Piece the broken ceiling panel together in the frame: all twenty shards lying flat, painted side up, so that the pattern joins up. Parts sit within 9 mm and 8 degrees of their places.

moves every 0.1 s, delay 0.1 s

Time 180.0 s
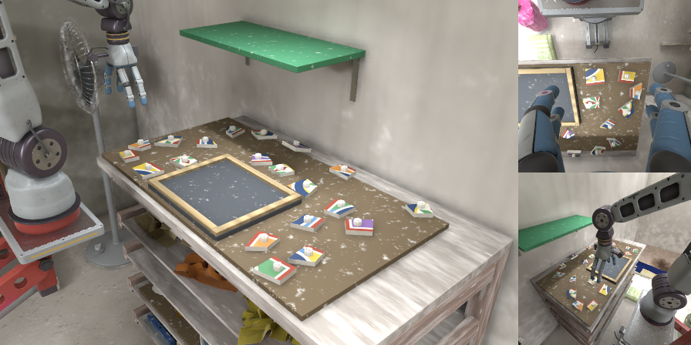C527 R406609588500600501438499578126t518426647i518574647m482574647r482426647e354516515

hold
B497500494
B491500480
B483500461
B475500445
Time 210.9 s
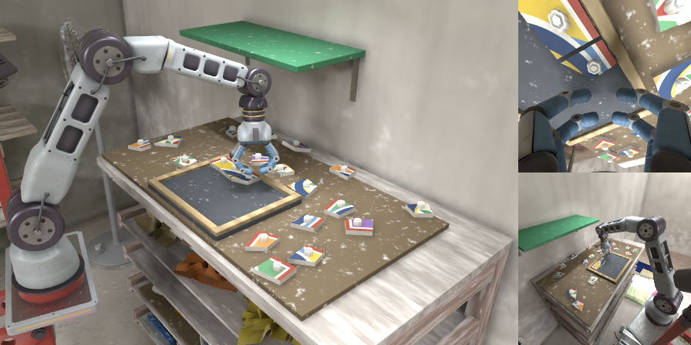C527 R502652546501599483600499505036t518474631i518526631m482521630r482479630e417566522

R540500456505515500500t500501500i500499500
R545502462505516499500t500502499i500499500m500502500
R549502467505517499500r500499500
R553502475505517499500
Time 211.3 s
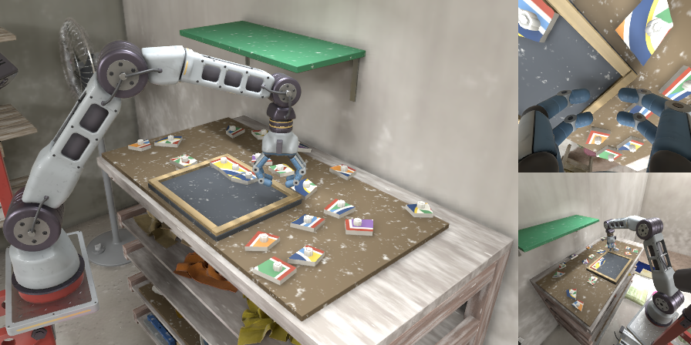C527 R519652530499600491599500483035t518475631i518525631m482525630r482475631e430573516

R556503481505516499500
R558505488504515498500
R557508493504514498500
R550513498503511498500
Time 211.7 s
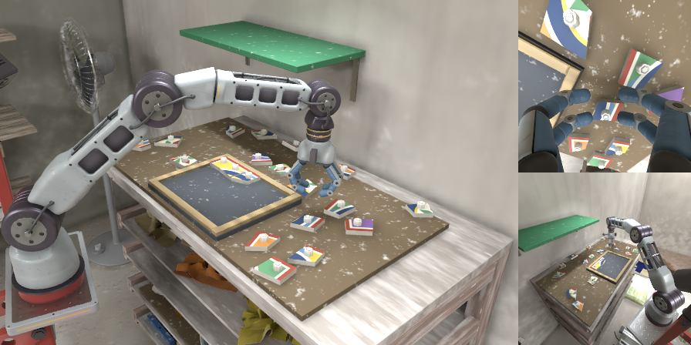C527 R542654525499600497593500462034t518475630i518525631m482525630r482475631e449592513

R540516501503508498500
R524516503501504499500
R512513502
R504507501
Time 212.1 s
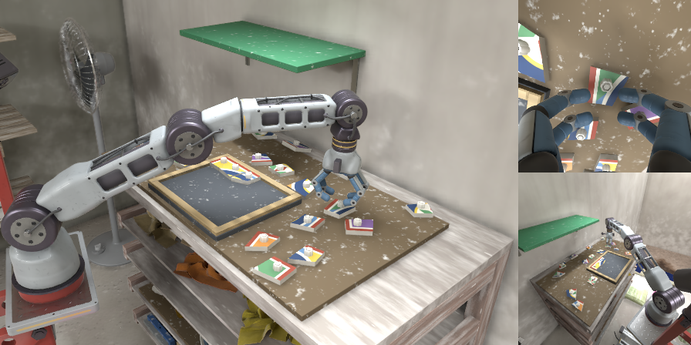C527 R553660525499600500590500456034t518475630i518525631m482525630r482475631e461611513

hold
hold
hold
hold
R500504500t500503500i500496500m500497500r500503500
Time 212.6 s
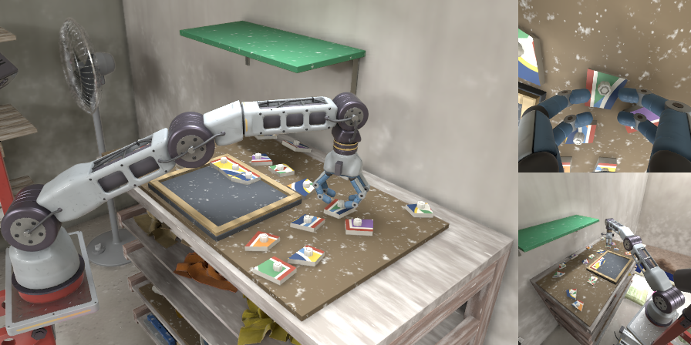C527 R554660525500600500590500456034t518475630i518525631m482525630r482475631e461611513

R500509500t500505500i500495500m500495500r500505500
R500512499500501500500i500495500r500505500
R500511499t500503500i500495500m500495500r500505500
R500508500t500502500i500495500m500495500r500505500
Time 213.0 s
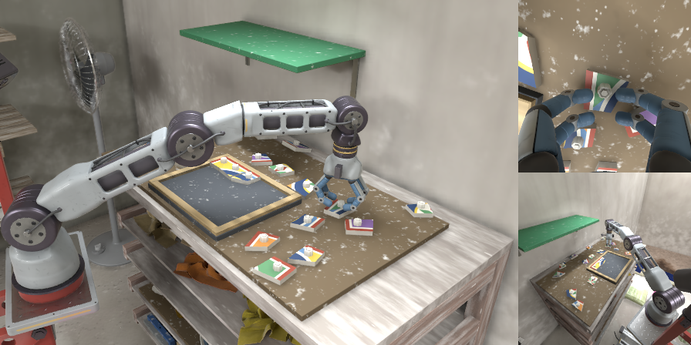C527 R554664525500600500589500455025t518479630i518521631m482521630r482479631e461610513

R500505500t500502500i500495500r500505500
R500502500t500503500i500495500m500495500r500505500
Rt500503500i500495500m500495500r500505500
Rt500504500i500498500r500505500
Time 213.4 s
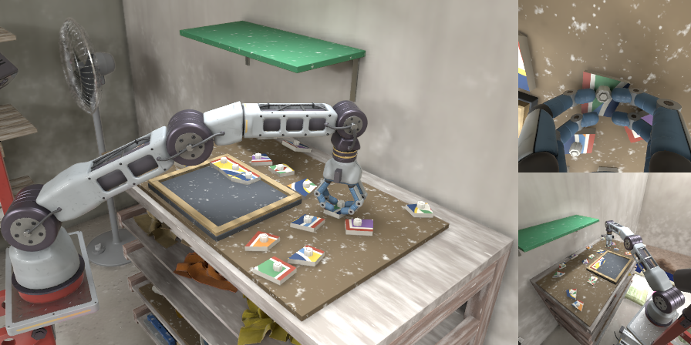C527 R554666525500600500589500455018t518482631i518515631m482516630r482485631e460610513

Rt500499500i500500499m500495501r500505500
Rm500495501r500505500
Ri500500499m500495500r500505500
Rm500494500r500505500
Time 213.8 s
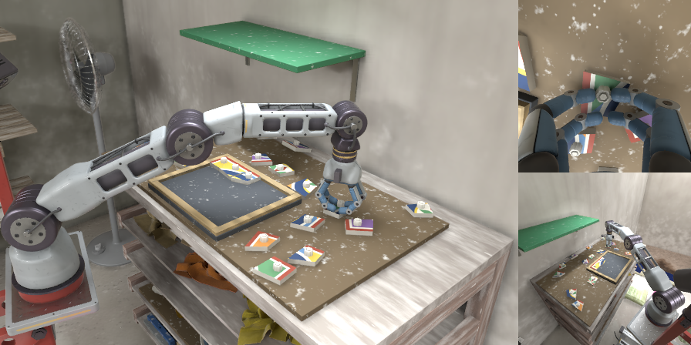C527 R554666525500600500589500455018t518481631i518516631m482510631r482491631e460610513

Rt500502500m500499499r500501500
Rt500507497i500493497m500494496r500505496
Rt500511495i500487493m500489492r500511492
Rt500512494i500483491m500485490r500514490
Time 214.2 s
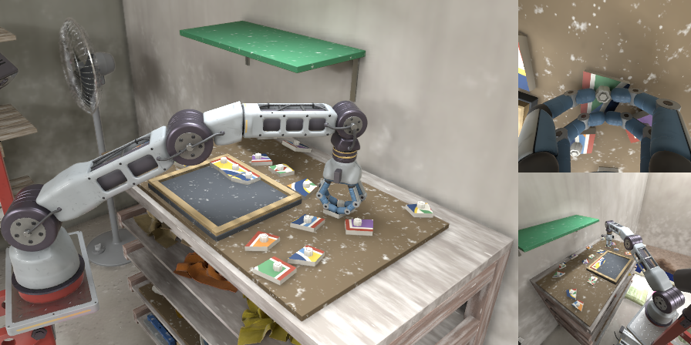C527 R554666525500600500589500455015t518483630i518515630m482507630r482494630e460610513

Rm500487492r500513492
Rm500486492r500514492
R500497500
R500491500
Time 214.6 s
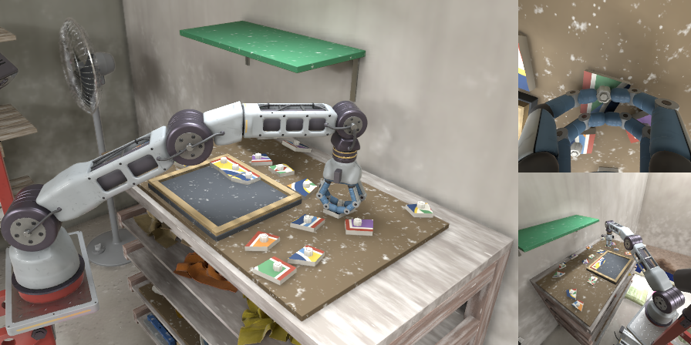C527 R554666525500600500589500455014t518485630i518515630m482506630r482494630e460610513

R495484499500503500500
R487476497500508500500
R474473495500516500500
R462478495500526500500
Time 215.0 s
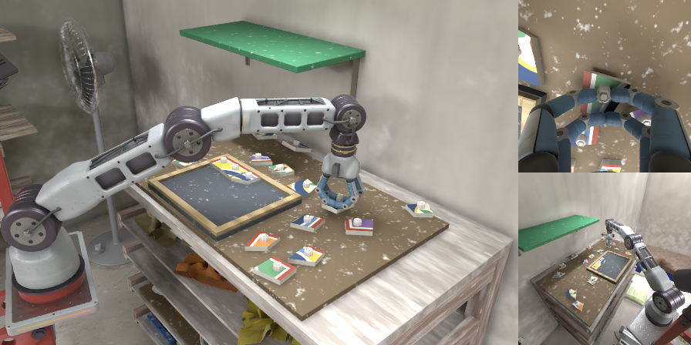C527 R550658524500600500586500449014t518485630i518515630m482506630r482494630e455601512

R454484497500533500500
R452489501500536500500
R454491505500537500500
R456493510500538500500
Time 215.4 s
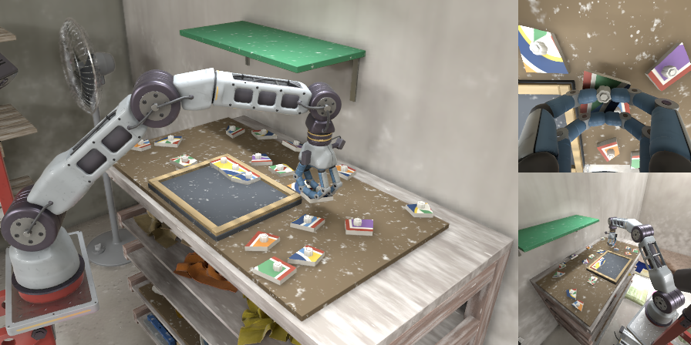C527 R532653523500600500554500416014t518485630i518515630m482506630r482494630e437579511

R459493516499538500500
R461494521499538500500
R465495525500538500500
R467497529500539500500
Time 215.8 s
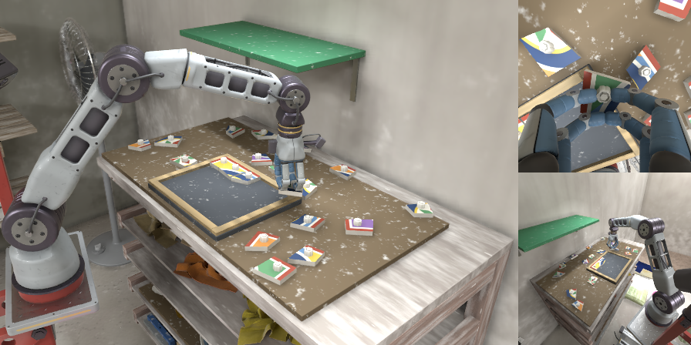C527 R516650530500600500505500400014t518485630i518515630m482506630r482494630e424569513

R470500534500538500500
R471504538500537501500
R476508537500533500500
R481512535500528500500
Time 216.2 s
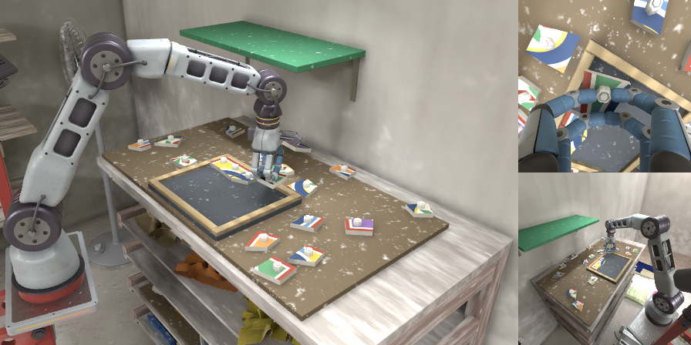C527 R504651544500600500454500411014t518485630i518515630m482506630r482494630e416565518

R487514526500520500500
R493514516500511501500
R497510506
R499505502
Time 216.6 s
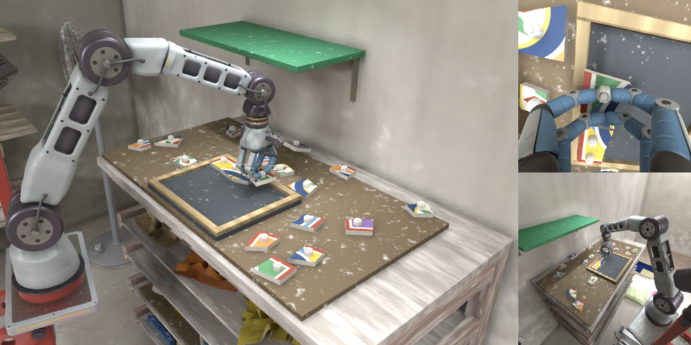C527 R499656554500600500434500425014t518485630i518515630m482506630r482494630e416565521

hold
hold
hold
R501501499502498501500
R501502498503497501500
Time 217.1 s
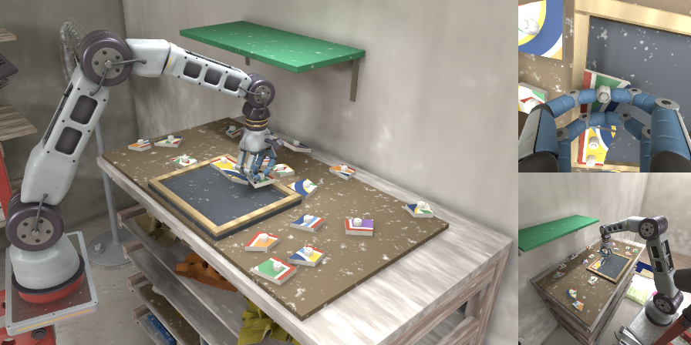C527 R499657554500600500435500424014t518485630i518515630m482506630r482494630e416565521

R501505498502498501500
R500507500t500510495i500483490
R500509501
R500509502
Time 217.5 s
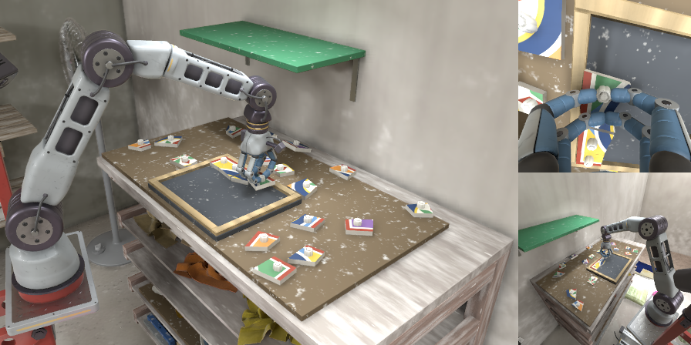C527 R499659553498600503436501423014t518485630i518515630m482506630r482494630e417566521

R500507502
R500505502
R500502501
hold
